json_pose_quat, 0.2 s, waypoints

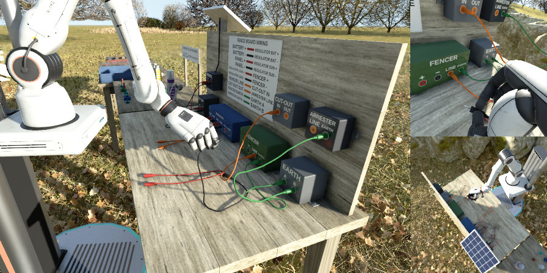R 586 5 76, 33 22 -92, 73 -68 10, 0, tips 25 53 155, 26 78 157, 9 64 89, -14 62 79, -31 60 72. Base. Camera 520 -806 495, 6 91 -42, 100 -7 0
{"arm": {"position": [0.586, 0.005, 0.076], "rotation": [0.034, -0.894, -0.398, -0.202], "gripper": 0.000, "thumb": [0.025, 0.053, 0.155], "index": [0.026, 0.078, 0.157], "middle": [0.009, 0.064, 0.089], "ring": [-0.014, 0.062, 0.079], "little": [-0.031, 0.060, 0.072]}, "base": [0.000, 0.000, 0.000]}

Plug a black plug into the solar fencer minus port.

{"arm": {"position": [0.605, 0.014, 0.065], "rotation": [0.018, -0.919, -0.336, -0.206], "thumb": [0.029, 0.077, 0.140], "index": [0.031, 0.055, 0.141], "ring": [-0.015, 0.062, 0.078], "little": [-0.031, 0.060, 0.071]}}
